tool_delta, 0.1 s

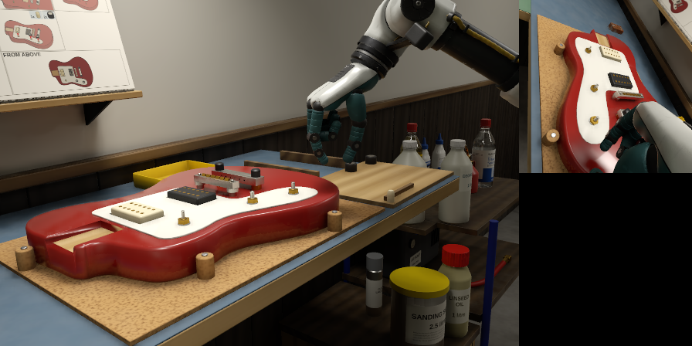R 110 155 730, 0 100 1, -99 0 -16, 11, tips 15 28 124, 15 66 125, 7 43 74, -10 40 66, -22 39 59. Base. Camera 258, -1 24 97, 100 4 0

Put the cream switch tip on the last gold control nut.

R486461507500500491489t501510497i501489497m500500499r500500499l500500500 B500500500
